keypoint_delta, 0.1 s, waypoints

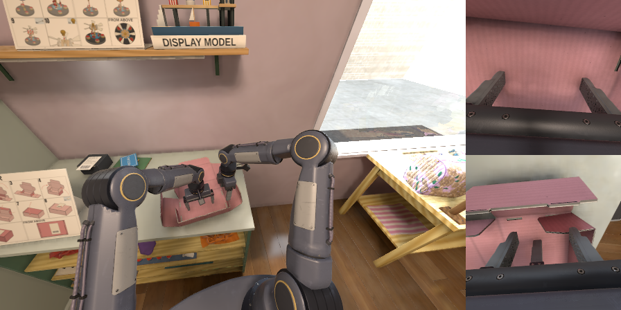R -35 619 465, -10 99 -5, 33 -1 -94, 74. L -162 694 440, 0 100 1, -95 0 -33, 110. Base. Head -18 40. Camera 708, 0 64 77, 100 0 0

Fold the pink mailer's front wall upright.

R495513516501499503500502502 L500511499496500498504500501 B500499500
